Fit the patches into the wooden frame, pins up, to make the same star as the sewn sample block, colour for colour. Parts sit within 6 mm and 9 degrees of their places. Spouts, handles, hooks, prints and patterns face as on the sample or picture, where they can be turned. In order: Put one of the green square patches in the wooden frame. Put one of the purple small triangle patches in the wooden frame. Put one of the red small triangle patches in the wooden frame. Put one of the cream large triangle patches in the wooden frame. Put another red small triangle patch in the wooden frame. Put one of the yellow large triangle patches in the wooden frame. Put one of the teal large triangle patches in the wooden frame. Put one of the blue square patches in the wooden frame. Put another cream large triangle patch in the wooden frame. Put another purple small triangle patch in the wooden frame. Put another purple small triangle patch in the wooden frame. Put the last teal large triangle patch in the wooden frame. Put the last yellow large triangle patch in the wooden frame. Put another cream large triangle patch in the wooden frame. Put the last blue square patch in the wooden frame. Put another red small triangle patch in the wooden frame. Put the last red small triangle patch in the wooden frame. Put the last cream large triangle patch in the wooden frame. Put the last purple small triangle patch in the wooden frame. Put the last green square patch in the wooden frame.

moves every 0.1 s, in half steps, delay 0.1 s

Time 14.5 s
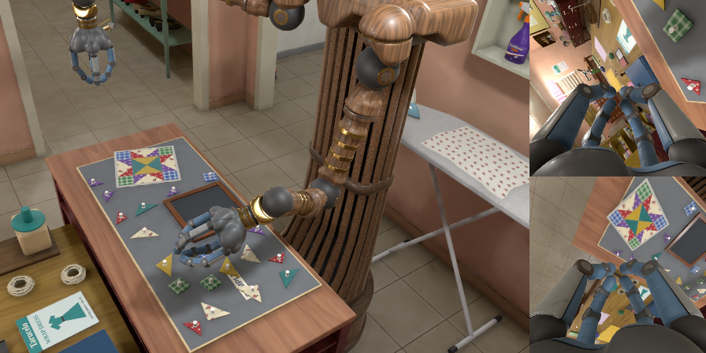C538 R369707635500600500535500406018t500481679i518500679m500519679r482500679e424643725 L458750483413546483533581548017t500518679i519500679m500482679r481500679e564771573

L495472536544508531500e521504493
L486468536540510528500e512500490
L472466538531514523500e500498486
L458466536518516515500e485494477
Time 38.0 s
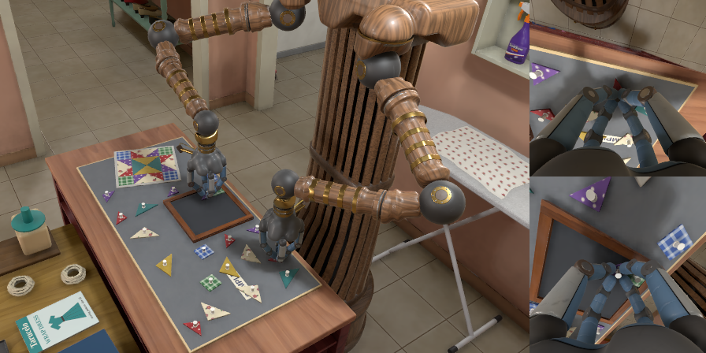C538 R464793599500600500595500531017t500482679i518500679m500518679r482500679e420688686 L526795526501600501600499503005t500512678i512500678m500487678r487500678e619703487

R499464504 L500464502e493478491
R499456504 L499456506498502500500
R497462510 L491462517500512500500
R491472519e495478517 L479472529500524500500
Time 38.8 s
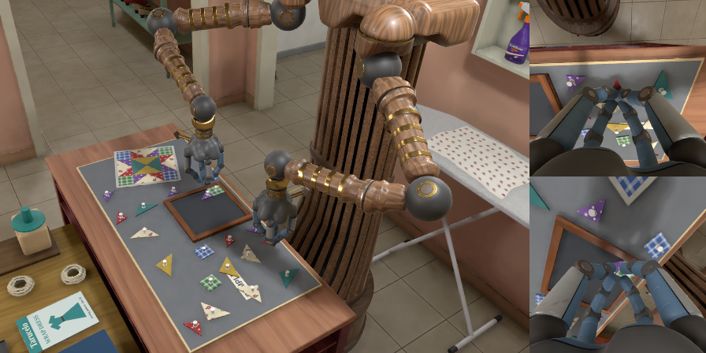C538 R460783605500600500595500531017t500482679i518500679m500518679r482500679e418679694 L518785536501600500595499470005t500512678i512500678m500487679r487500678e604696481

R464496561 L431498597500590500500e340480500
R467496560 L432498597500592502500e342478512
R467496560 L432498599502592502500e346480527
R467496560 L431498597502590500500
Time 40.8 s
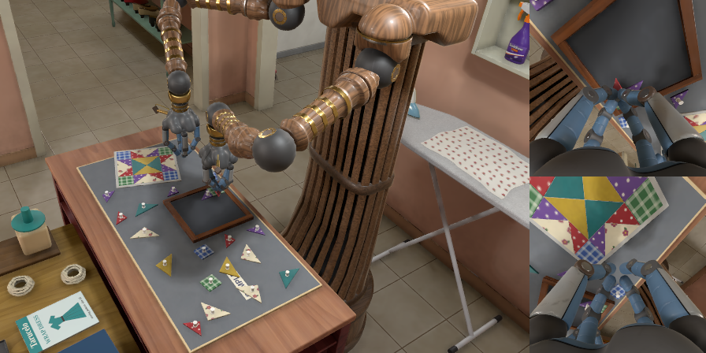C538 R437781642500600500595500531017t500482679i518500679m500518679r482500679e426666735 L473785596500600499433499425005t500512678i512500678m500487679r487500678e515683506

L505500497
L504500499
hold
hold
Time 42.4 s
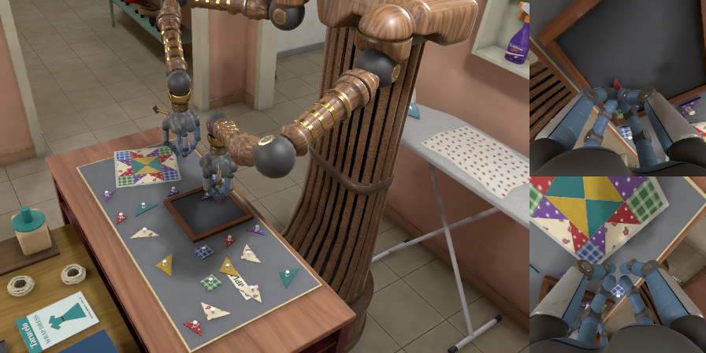C538 R437781641500600500595500531017t500482679i518500679m500518679r482500679e425666734 L474794596500600500433500425005t500512678i512500678m500487679r487500678e516689508

hold
hold
hold
Lt500495497i492500496m500508496r508500496
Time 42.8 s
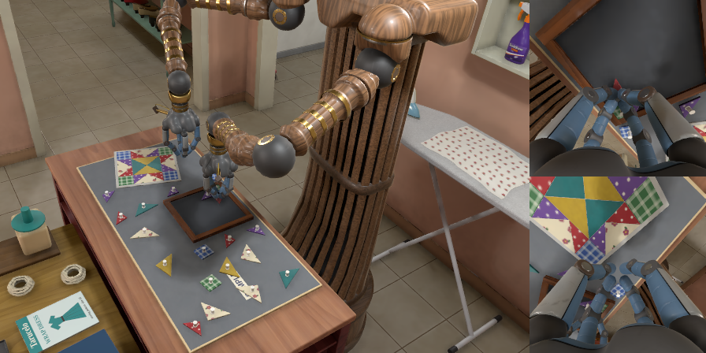C538 R437781641500600500595500531017t500482679i518500679m500518679r482500679e425666734 L474793597500600499433500425005t500512678i512500678m500487679r487500678e516689508

Lt500501500i499500500m500501500r501500500
Li501500500m500499500r499500500
Lt500501500i501500500m500498500r499500500
Lt500501499i502500499m500498499r498500499
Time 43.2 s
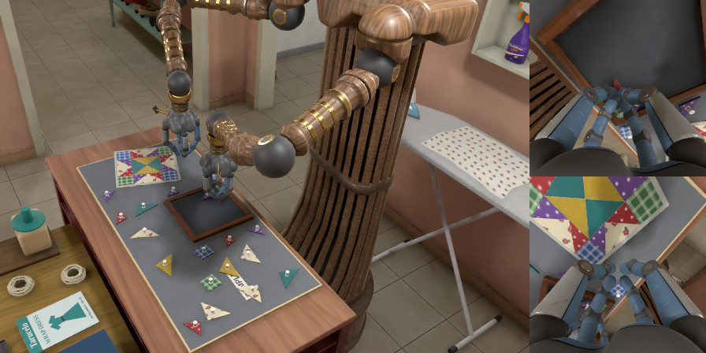C538 R437781641500600500595500531017t500482679i518500679m500518679r482500679e425666734 L474793597500600500433500425009t500514679i514500679m500486679r486500679e516689508

Lt500503499i503500499m500497499r497500499
Li504500499r496500499
Lt500503500i503500500r497500500
L504494501t500502501
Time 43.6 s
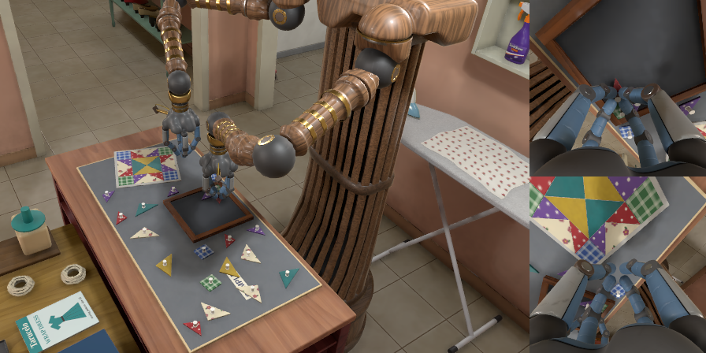C538 R437781641500600500595500531017t500482679i518500679m500518679r482500679e425666734 L474793597500600500433500425014t500516678i517500678m500483678r483500678e516689508

L504484501m500499501
L502472498
L502458498e497470493
R507498493500498500500 L503456492i501500501
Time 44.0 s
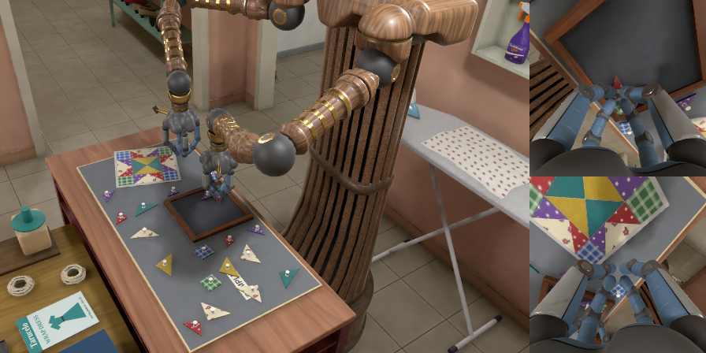C538 R437781641500600500595500531017t500482679i518500679m500518679r482500679e425666734 L474789597500600500433499425017t500518679i518500678m500482679r482500678e516687507

R513498484 L503466482500498500500
R521500467500496500500 L504480460500494500500
R530500448500494500500 L504490434500490500500
R542498425500492502500 L502496407500486498500
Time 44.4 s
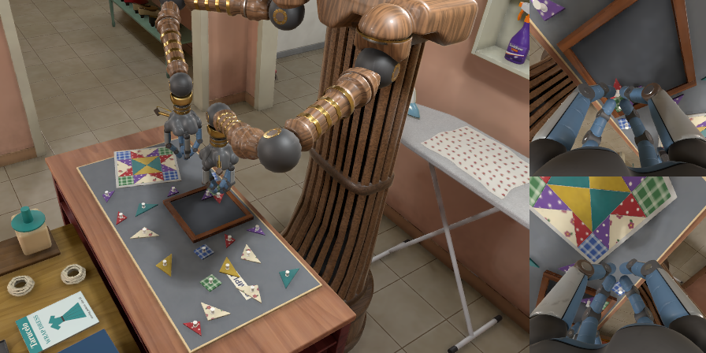C538 R440781636501600500594499533017t500482679i518500679m500518679r482500679e424667731 L474783591499600499436499423017t500518679i519500679m500482679r482500678e518682503

R553498407500490502500 L504498385500484498500e571478444
R558498398500490500500 L503498373500482500500e582474442
R563498394500490500500 L504496367500482500500e585480448
R563498392500488500500 L504496367500482500500e584480454
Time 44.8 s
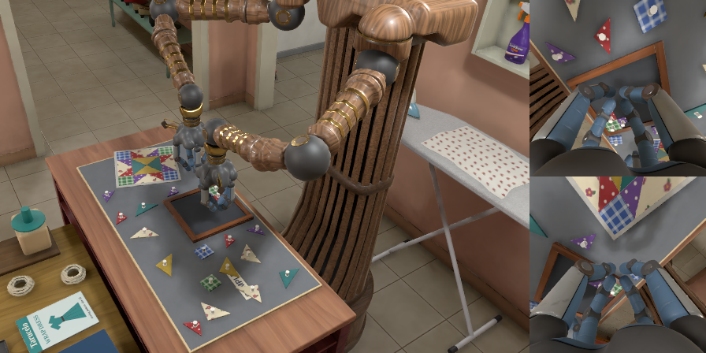C538 R451781616500600500592499540017t500482679i518500679m500518679r482500679e419672710 L474782565500600500446500416017t500518679i519500679m500482679r482500678e534677491

R563498392500488500500 L502496367500480502500e579478462
R563498392498488500500 L503496365498480500500e572482469
R563498394498488500500e513518375 L503496365498482500500e568488476
R563498394498488500500e521514376 L502496367498482500500e564492479
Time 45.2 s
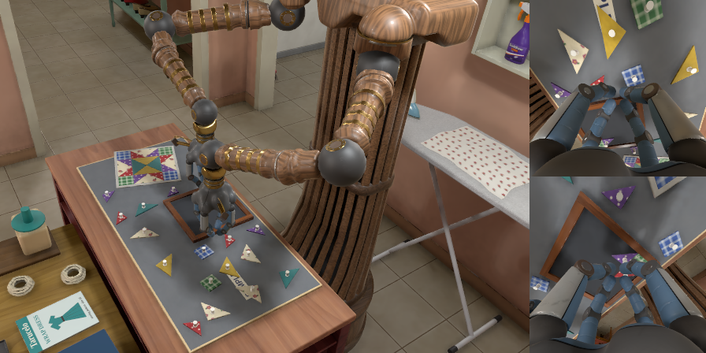C538 R465781591500600501588499548017t500482679i518500679m500518679r482500679e418678682 L474782535501600500459500409017t500518679i519500679m500482679r482500678e553672482

R561498394498488500500e529516379 L502496367498480500500e553492486
R561500394498488502500e536518384 L502496369498480502500e544496489
R561498396498488502500e542516387 L502494369498480502500e539498494
R558498402498490500500e546512398 L503494375498482500500e525502494
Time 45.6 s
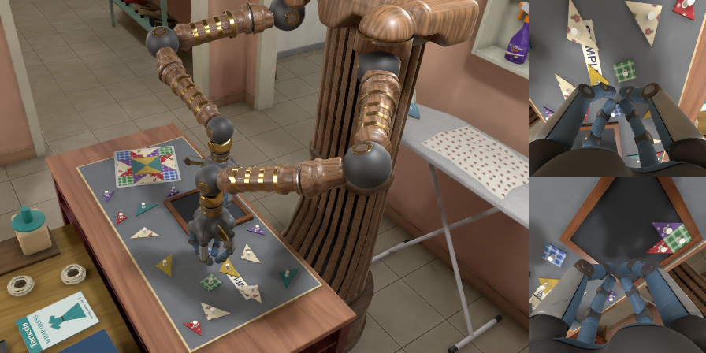C538 R478781567500600501583499556017t500482679i518500679m500518679r482500679e424680654 L475782505500600500473500404017t500518679i519500679m500482679r482500678e566670478

R552498409498490500500e547510408 L501494387498484500500e514504498
R544498424498492500500e542510425 L500496407498486502500e506506501
R533498444498494500500e535508447 L500496431498490502500e502506498
R521498467e521504469 L500496458498494500500
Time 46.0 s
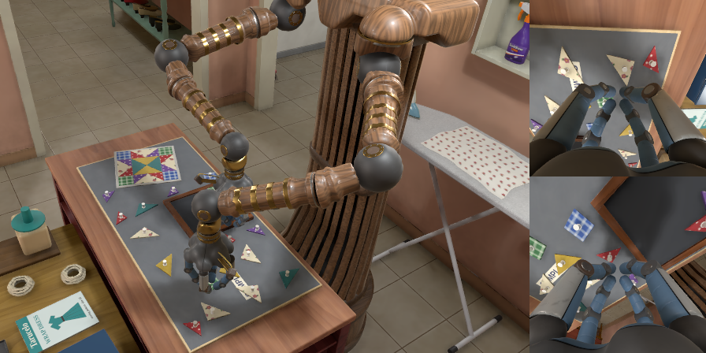C538 R489781548500600502579499562017t500482679i518500679m500518679r482500679e435682634 L475781481500600500484500401017t500518679i519500679m500482679r482500678e571670477

R510498485496498499500 L499496480498496500500
R505498497 L499496496
R502498502
L502498502
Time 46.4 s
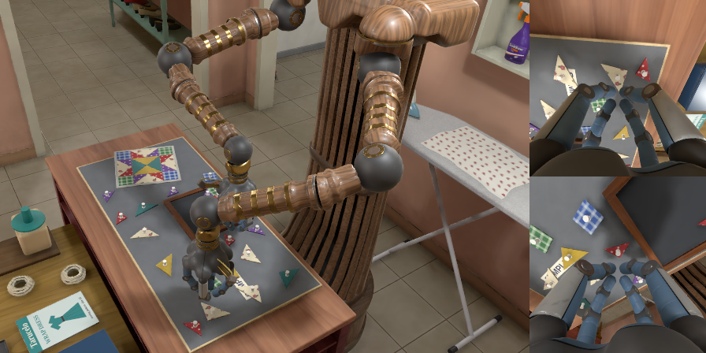C538 R491781544500600500578499563017t500482679i518500679m500518679r482500679e437683629 L475781476500600500487500401017t500518679i519500679m500482679r482500678e572671477

hold
hold
hold
hold
R497498506 L499496508
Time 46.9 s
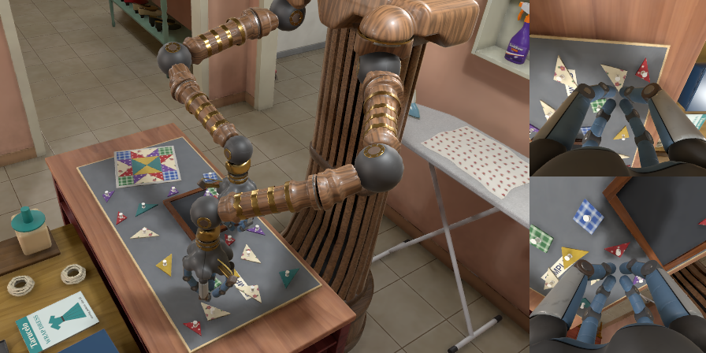C538 R491781544500600500578500563017t500482679i518500679m500518679r482500679e437683629 L475781476500600499487500401017t500518679i519500679m500482679r482500678e572671477

L497496508
hold
R501498504
hold
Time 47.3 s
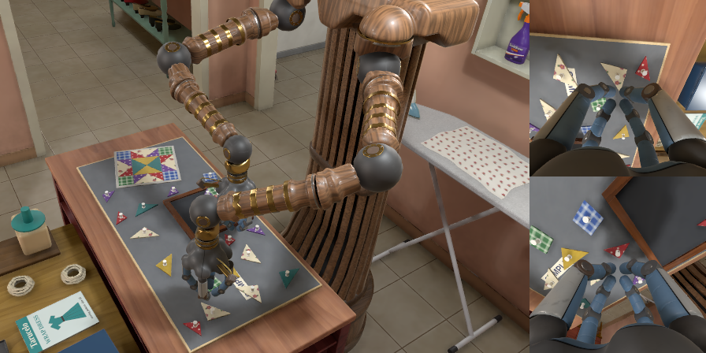C538 R491781544500600500578500563017t500482679i518500679m500518679r482500679e437683630 L474781476500600499486499401017t500518679i519500679m500482679r482500678e571671477

L502498502
R497504504 L504504501
R493512503 L507510497
R485520504 L509520491
R481528505 L512528486
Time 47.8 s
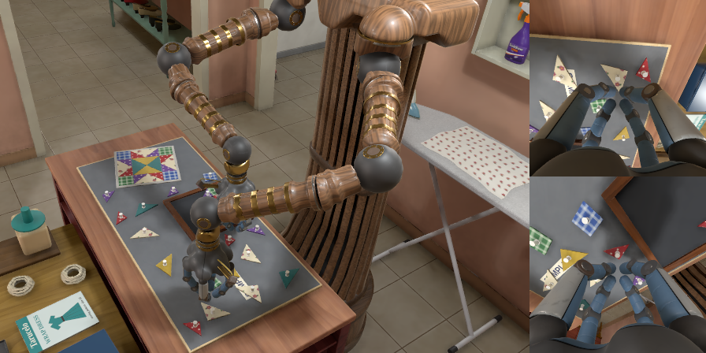C538 R490782545500600500578500563017t500482679i518500679m500518679r482500679e437684630 L475782476500600499487500401017t500518679i519500679m500482679r482500678e572672477

R481534505 L512534488
R487538506 L509536491e491526505
R493536505 L507534497e491522505
R495528503 L504530501e491522505
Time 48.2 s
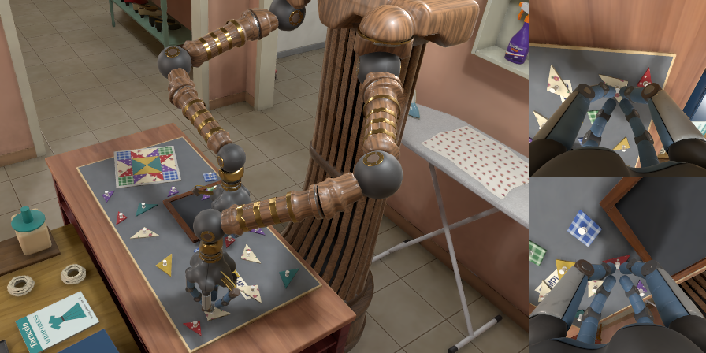C538 R486790545501600500578499563017t500482679i518500679m500518679r482500679e437688632 L477790473501600500486500401017t500518679i519500679m500482679r482500678e573676477

R499520504 L504520503
R501512504 L502510502
R502506502
hold
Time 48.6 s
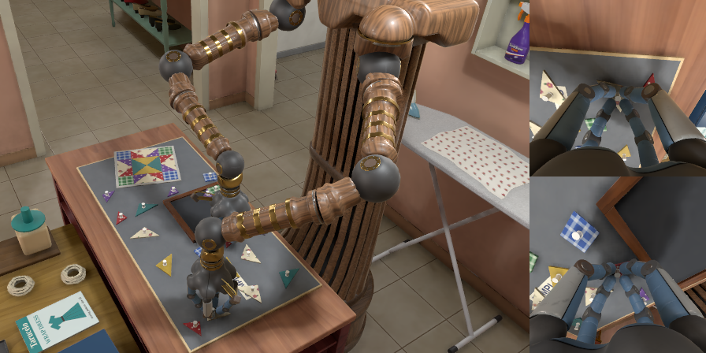C538 R486795545501600500578499563017t500482679i518500679m500518679r482500679e438691632 L478795472500600500486500401017t500518679i519500679m500482679r482500678e572679478

hold
Rt500502500i499500500m500499500r501500500 L499498504t500499500i498500500m500502500r500500501
Rt500506500i495500500m500495500r505500500 Lt500495500i494500500m500506500r504500501
hold
Rt500506500i495500500m500495500r506500500 Lt500495500i494500500m500506500r506500500
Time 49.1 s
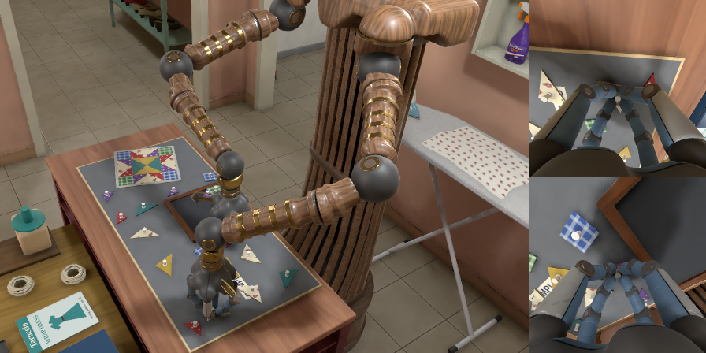C538 R486795545500600500578500563014t500484679i517500679m500517679r483500679e438691632 L478795472500600499486500401014t500517679i517500679m500483679r482500679e572679478

R501498504t500506500i495500500m500494500r506500500 Lt500495500i493500499m500506499r506500499
Rt500501499i495500500m500499499r501500499 Lt500500499i498500499m500501499r506500500
Rt500504497i495500497m500494496r506500496 Lt500496498i493500496m500507496r506500497
Rt500509494i489500493m500488492r512500492 Lt500492495i487500492m500513492r512500493
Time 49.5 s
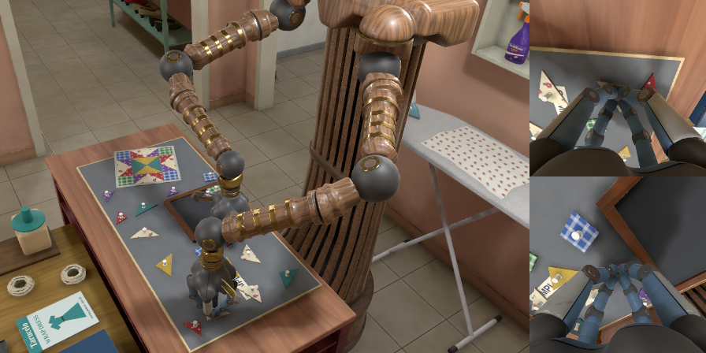C538 R486795545500600500578500563007t500488681i513500680m500514681r486500681e438691632 L478795472500600499486499401008t500513680i513500681m500486680r486500680e572679478

Rt500511493i487500491m500485491r515500491 Lt500490494i484500491m500516491r513500491
R500492502t500509495i489500493m500488493r513500493 L502490502t500492495i486500492m500513492r511500492
R502482502 L502480502m500513493
R501468504e497480495 L502466502r511500493
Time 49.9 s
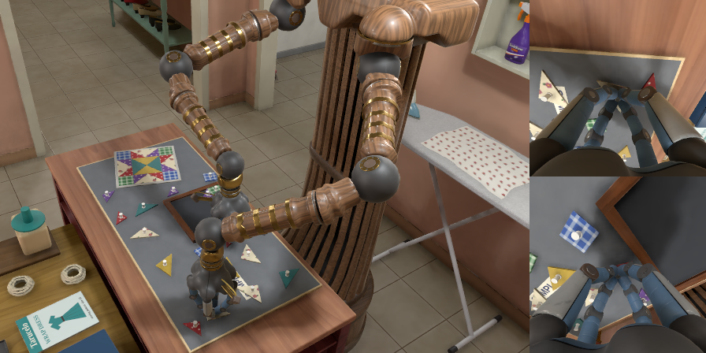C538 R486795545500600500578500563006t500489679i512500678m500514679r487500679e438691632 L478795472500600499486500401006t500513679i513500679m500488679r488500679e572679478

R501456504 L501454504
R497458510 L500456510500498500500
R493468517 L497470520500496500500
R485482534 L492482539500492500500e484490502
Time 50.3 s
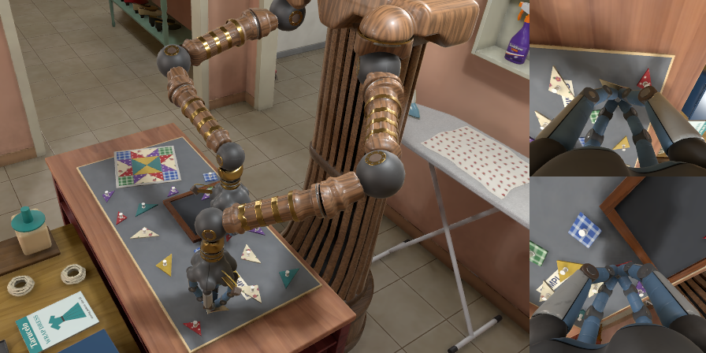C538 R485787546500600500578500563006t500489679i512500678m500514679r487500679e436686633 L478787473500600499487499401006t500513679i512500679m500488679r487500679e574675477

R474492553 L489492561500486500500e479494503
R462498573 L485496585500480500500t500491495i486500492m501514492r513500493e469502505
R454498590 L482498606500478498500t500490495i484500491m501516491r515500492e462512508
R448498603m500487493 L477498620500474498500t500489494i482500490m501517490r516500491e454516511
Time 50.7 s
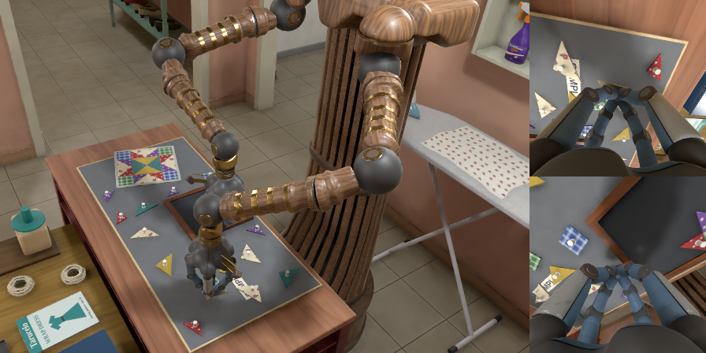C538 R480785556500600500578500563006t500489679i512500678m500514679r487500679e430684643 L475785485500600499497499400006t500513679i512500679m500488679r487500679e571672477

R446500611t500509495i488500493r513500493 L476498628502472500500e450512512
R444500613502500500500t500510494i487500492m500486492r514500492e468484604 L476498630502472500500i482499489
R443498611t500511494i485500491m499484491r516500491e473480607 L478498628500472500500
R443500611t500512493m499483490r517500490e479478610 L478498630500470500500
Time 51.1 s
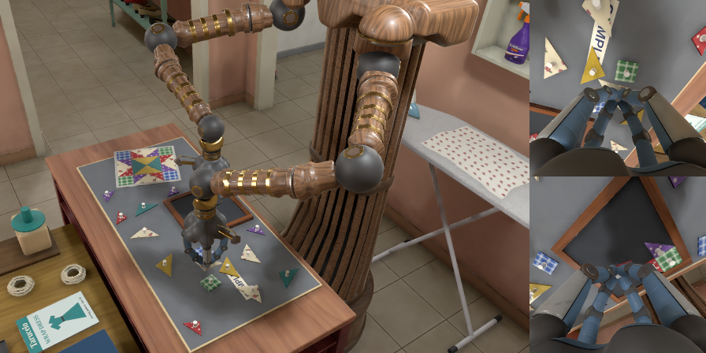C538 R468785579500600499578500563006t500489679i512500678m500514679r487500679e421680667 L470785512501600500518500402005t500513679i512500679m500488679r487500679e561674480

R444500611e484476615 L476498630500470500500
R444498613e492476616 L476498630502472500500
R444498613i485500491e500476615 L476498630502472500500
R442498613e507470614 L478500630502472500500
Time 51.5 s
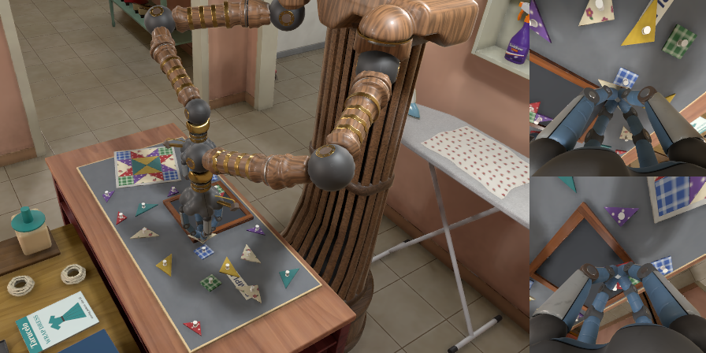C538 R455785604500600500578500563005t500489679i512500678m500513679r487500679e417675693 L464785540501600499539499408005t500513679i512500679m500488679r487500679e546679486

R444500611e513470611 L478500628500472500500
R445500609e520470608 L477498626500470500500
R445500607e525466603 L479498626502470500500
R448498599 L480500616502474500500
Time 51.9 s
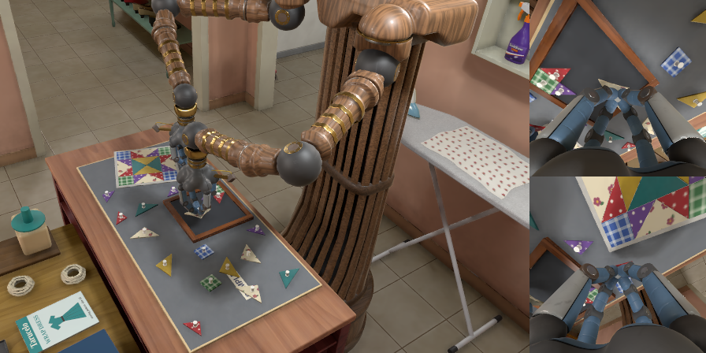C538 R442785628500600500578500563005t500489679i512500678m500513679r487500679e420668719 L459785569501600500559499419005t500513679i512500679m500488679r487500679e528685497

R456498588 L483500601500478500500
R467498568 L488498577500482502500
R476498549 L493498556502486502500
R488498526 L497498532
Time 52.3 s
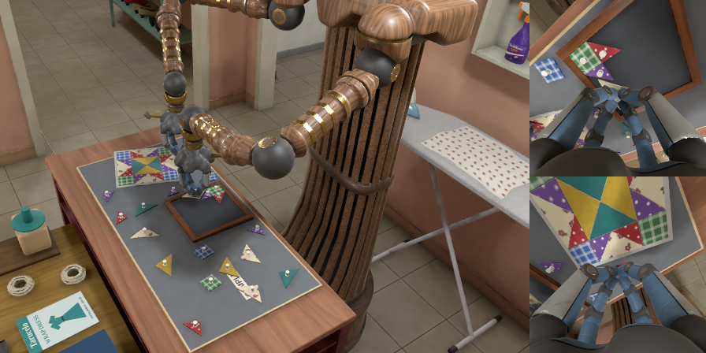C538 R432785648501600500578500563005t500489679i512500678m500513679r487500679e427662738 L455785591501600499572499431005t500512679i512500679m500488679r487500679e515691510

R496498512 L500498514502498500500
L501498504500498500500
R502498500
hold
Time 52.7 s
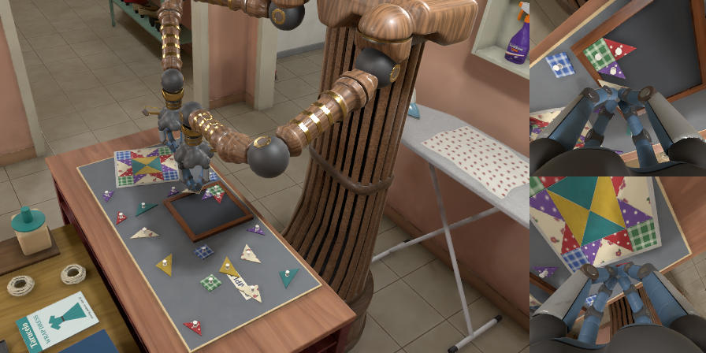C538 R430785652500600500578500563005t500489679i512500678m500513679r487500679e429661741 L454785596501600500575499433005t500512679i512500679m500488679r487500679e512693513

R502498500
hold
hold
L502500498
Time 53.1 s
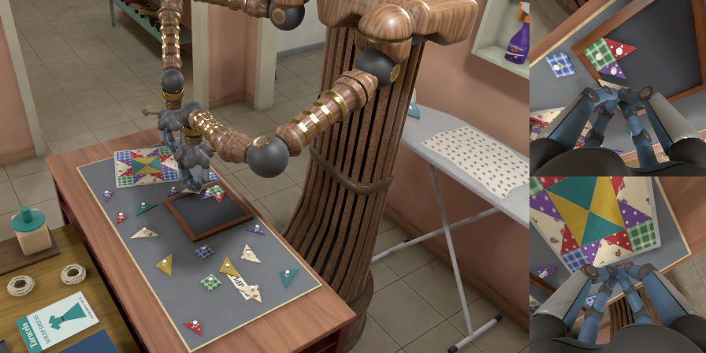C538 R430785652500600500578500563005t500489679i512500678m500513679r487500679e429661741 L454785596501600500575499434005t500512679i512500679m500488679r487500679e512693513

R505498495 L505500495
hold
R505498497
Li482501489r516499490
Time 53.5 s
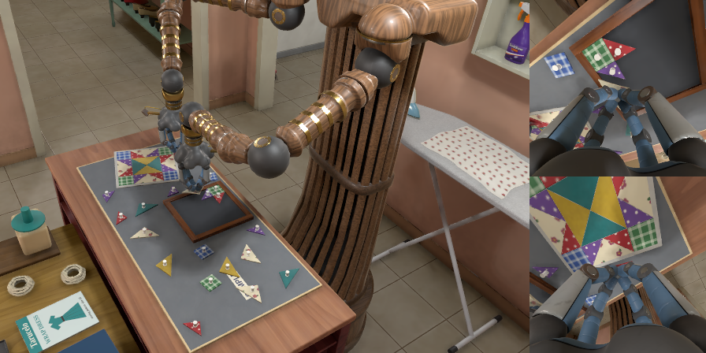C538 R430785651500600500578500563005t500489679i512500678m500513679r487500679e428661741 L454785596501600500575499434005t500512679i512500679m500488679r487500679e513693512

hold
hold
L504506499
L504514499
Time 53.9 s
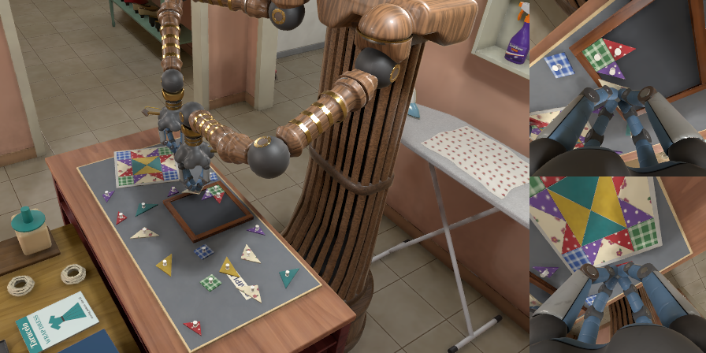C538 R430785651500600500578500563005t500489679i512500678m500513679r487500679e428661741 L454785596501600500575499434005t500513679i512501679m500488679r488500679e513693512

L502520498
L502524498e497508506
L504526501
L504522501
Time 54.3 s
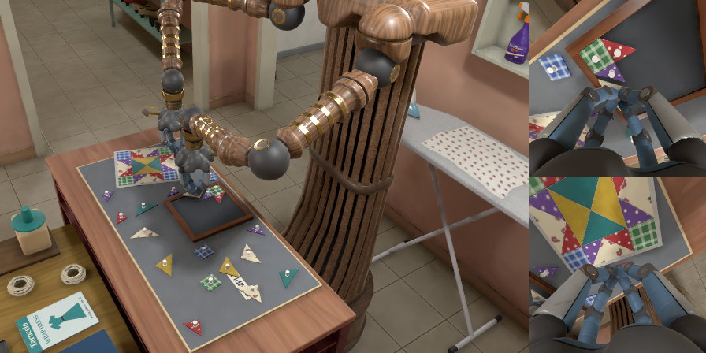C538 R430785651500600500578500563005t500489679i512500678m500513679r487500679e428661741 L454789595501600500575499434005t500513679i512501679m500488679r488500679e513695513

L504514501
L504508501
L504504501
L506502503
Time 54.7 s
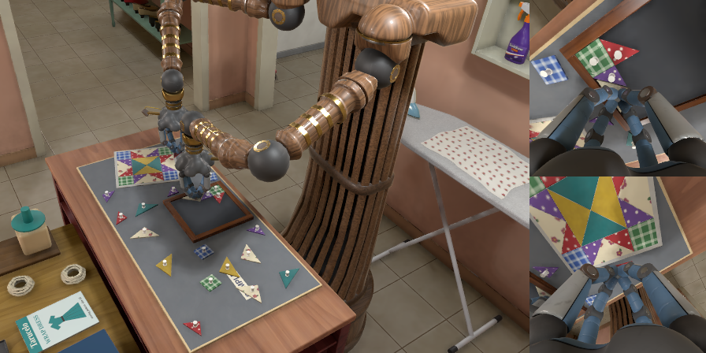C538 R430785651500600500578500563005t500489679i512500678m500513679r487500679e428661741 L454793596501600500575499434005t500513679i512501679m500488679r488500679e513697514

L507500505
L507498505
L506498503
hold
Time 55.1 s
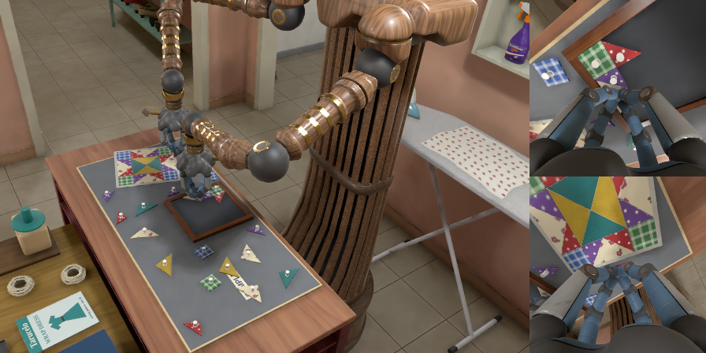C538 R430785651500600500578500563005t500489679i512500678m500513679r487500679e428661741 L455793597501600500575499433005t500513679i512501679m500488679r488500679e513697514

hold
Lt500492496i488500493m501511494r510500494
Lt500498499i497500499m500503499r502500499
Lt500501500i501500500m500499500r499500500
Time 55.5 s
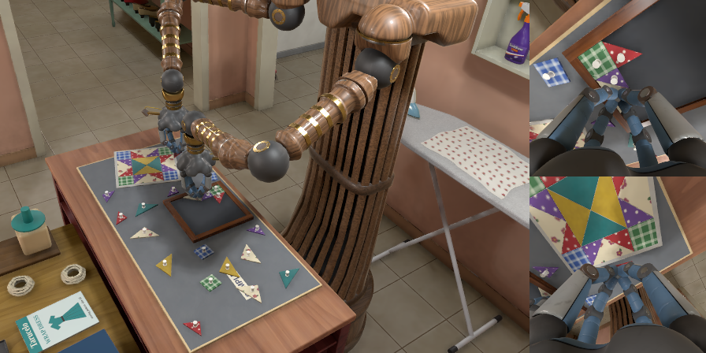C538 R430785651500600500578500563005t500489679i512500678m500513679r487500679e428661741 L455793597501600500575499433005t500513679i512501679m500488679r487500679e513697514

Lt500501500i501500500m500499500r499500500
Lt500502499i502500499m500498499r498500499
Lt500502499i502500499m500498499r498500499
Lt500505499i506500499m500495499r496500499
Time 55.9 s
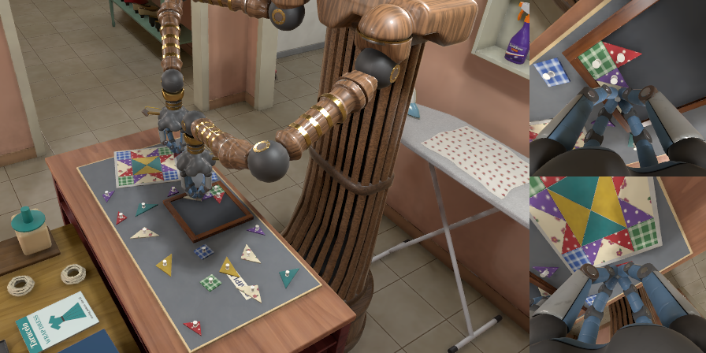C538 R430785651500600500578500563005t500489679i512500678m500513679r487500679e428661741 L455793597501600500575499434009t500515679i514501680m500486680r485500679e513697514

Lt500504500i505500500r497500500
Lt500502500i503500500m500497500
Lt500500501
L504496499
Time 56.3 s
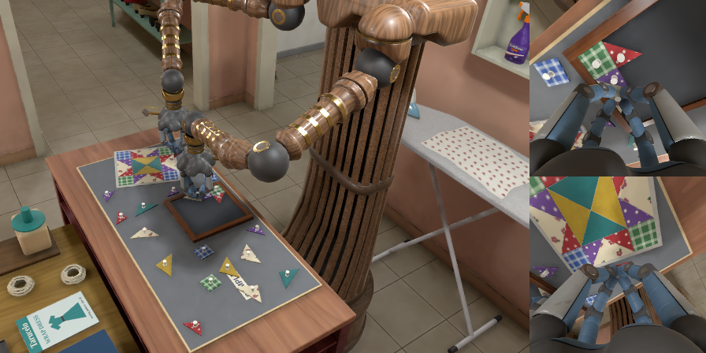C538 R430785651500600500578500563005t500489679i512500678m500513679r487500679e428661741 L455793597501600500575499434018t500519678i519501679m500482678r482500678e513697514

L504488499
L502476500
L502462498
R505498495500504500500 L501456494e497474491
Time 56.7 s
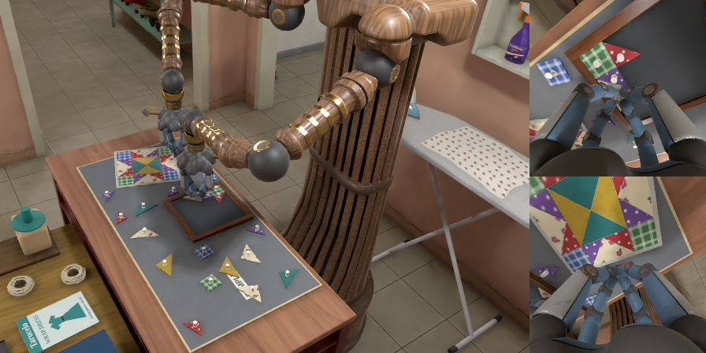C538 R430785651500600500578500563005t500489679i512500678m500513679r487500679e428661741 L455791597501600500575499433018t500519679i519501679m500482678r482500678e513696514

R509498483500514500500 L497462479500504500500
R513498466500528500500 L490474458500508500500
R521498443500548500500t499511494i484500490r517499490 L483486429500512500500
R526498425502566502500e477548440 L476494403500516500500
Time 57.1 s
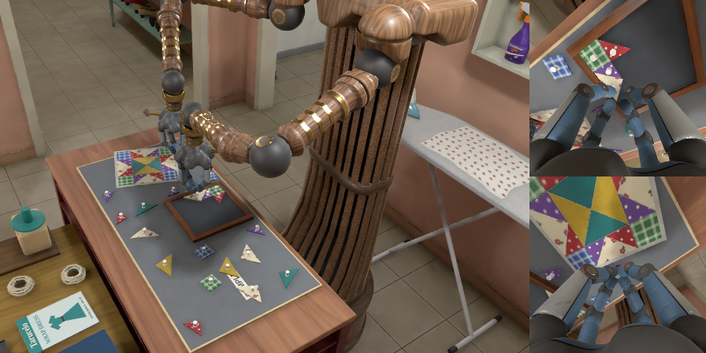C538 R431785648501600500584499554005t500489679i512500678m500513679r487500679e427664738 L454783592501600500573499431017t500518679i519501679m500482678r482500678e514691510

R530498413502574502500e476554432 L474496391500518500500
R532498410500578500500e481558428 L473496387500518500500
R532500410500582500500 L471494386500520500500
R532500410500582502500 L471494384500520500500e531482472
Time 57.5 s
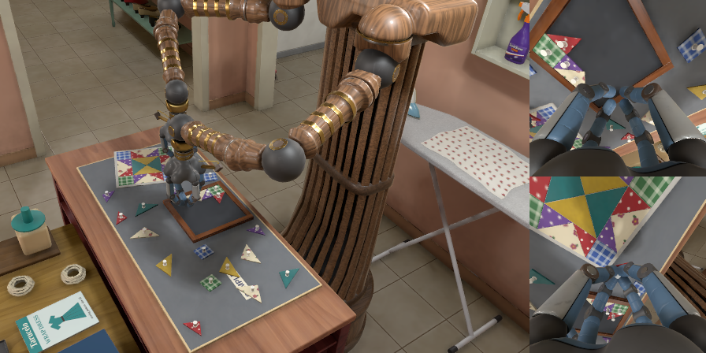C538 R437785629501600500600499502005t500489679i512500678m500513679r487500679e423675725 L448782569501600500563499422017t500518679i519501679m500482678r482500678e522687501

R532498408500582502500 L472496382500520502500e524482477
R533498406498584500500 L470494380500520502500e519486483
R533498404498584500500 L470494382498520502500e514488488
R533498406500582500500 L471496384498520502500
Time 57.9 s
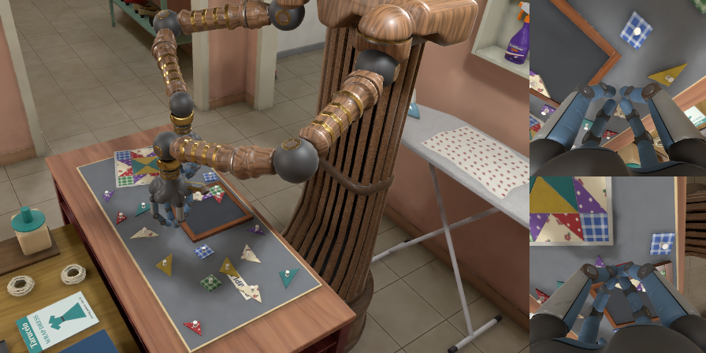C538 R443785609500600500582500442005t500489679i512500678m500513679r487500679e421688707 L441782543501600500550500413017t500518679i519501679m500482678r482500678e529682496

R529500419500572502500 L475496399500518500500
R524500439500558502500e509534439 L482496420500514500500
R516498462498538500500e506518460 L490496450498508502500
R509498483498518500500 L495496477498504502500
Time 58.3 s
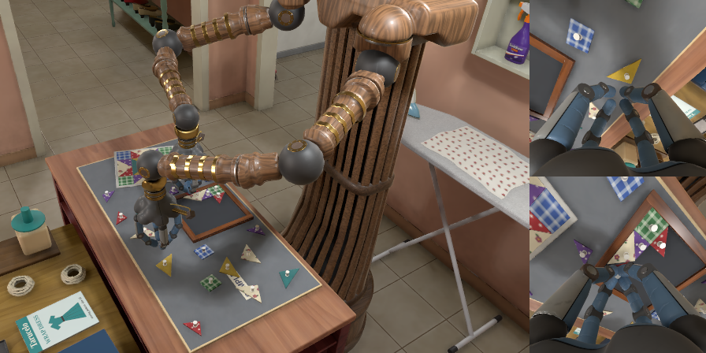C538 R449785591500600501540501408005t500489679i512500678m500513679r487500679e423698690 L435781521501600501538500407017t500518679i519501679m500482678r482500678e531681494

R505498497498506502500 L499496496
R502498500
hold
hold
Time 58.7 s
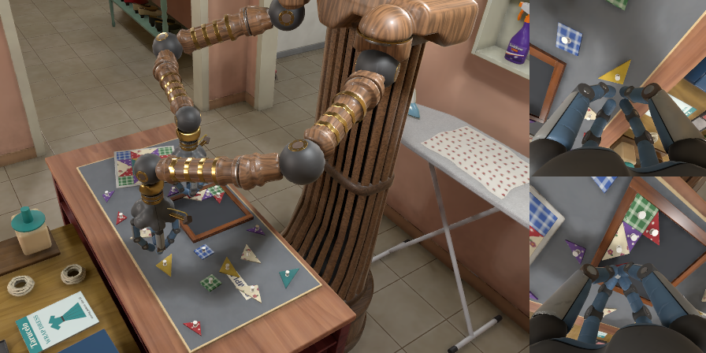C538 R450785589500600500532500405005t500489679i512500678m500513679r487500679e423699688 L434781518501600500536500407017t500518679i519501679m500482678r482500678e531681494

hold
hold
L502498502
R501498504 L501498504
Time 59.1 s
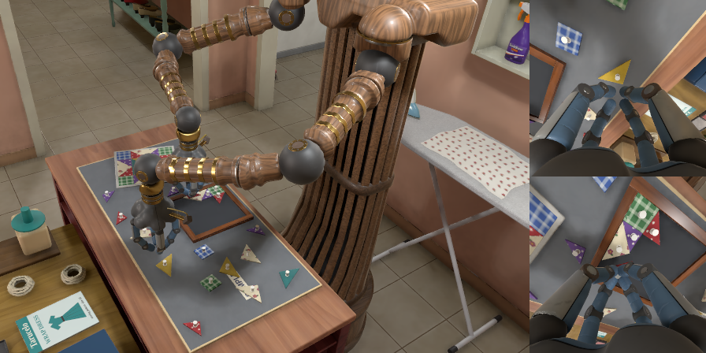C538 R450785588500600500532500405005t500489679i512500678m500513679r487500679e423699688 L434781517501600500536500407017t500518679i519501679m500482678r482500678e531681494

hold
R499500504
hold
hold
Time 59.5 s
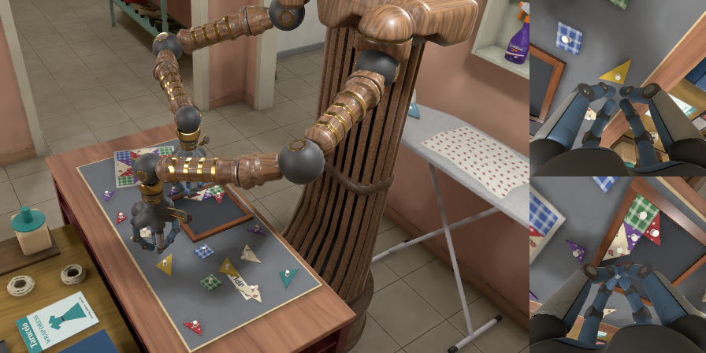C538 R450785589500600500532500405005t500489679i512500678m500513679r487500679e423699689 L434781518501600500536500407017t500518679i519501679m500482678r482500678e531681494

R502506500 L506506499
R502516500500502500500 L510514498
R502524502 L517524495
R502526502 L519530493
